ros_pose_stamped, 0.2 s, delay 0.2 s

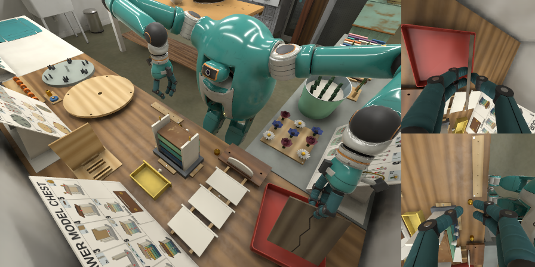R 340 -103 185, -1 0 -100, -100 -2 1, 17, tips 0 -18 146, 12 17 147, -12 16 147. L 417 539 203, 41 12 -91, 87 24 42, 1, tips 0 11 145, 12 -7 147, -12 -7 146. Base. Camera 728 418 668, -50 -42 -76, -66 75 1
right_pose: {position: {x: 0.3395, y: -0.1027, z: 0.1851}, orientation: {x: 0.715, y: -0.699, z: -0.003, w: 0.001}}
right_gripper: {position: 0.0170}
right_thumb: {thumb_x: 0.0000, thumb_y: -0.0175, thumb_z: 0.1457}
right_index: {index_x: 0.0115, index_y: 0.0170, index_z: 0.1465}
right_middle: {middle_x: -0.0115, middle_y: 0.0162, middle_z: 0.1467}
left_pose: {position: {x: 0.4171, y: 0.5388, z: 0.2026}, orientation: {x: 0.591, y: 0.777, z: 0.175, w: 0.128}}
left_gripper: {position: 0.0006}
left_thumb: {thumb_x: 0.0000, thumb_y: 0.0107, thumb_z: 0.1451}
left_index: {index_x: 0.0115, index_y: -0.0069, index_z: 0.1470}
left_middle: {middle_x: -0.0115, middle_y: -0.0072, middle_z: 0.1465}
base: {forward: 0.0000, left: 0.0000, turn_left: 0.000}

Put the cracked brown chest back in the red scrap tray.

right_pose: {position: {x: 0.3394, y: -0.1027, z: 0.1852}, orientation: {x: 0.715, y: -0.699, z: -0.003, w: 0.001}}
right_gripper: {position: 0.0175}
right_thumb: {thumb_x: 0.0000, thumb_y: -0.0184, thumb_z: 0.1456}
right_index: {index_x: 0.0115, index_y: 0.0164, index_z: 0.1468}
right_middle: {middle_x: -0.0115, middle_y: 0.0161, middle_z: 0.1468}
left_pose: {position: {x: 0.4290, y: 0.5396, z: 0.1740}, orientation: {x: 0.583, y: 0.777, z: 0.196, w: 0.137}}
left_gripper: {position: 0.0000}
left_thumb: {thumb_x: 0.0000, thumb_y: -0.0043, thumb_z: 0.1381}
left_index: {index_x: 0.0115, index_y: 0.0056, index_z: 0.1416}
left_middle: {middle_x: -0.0115, middle_y: 0.0045, middle_z: 0.1414}
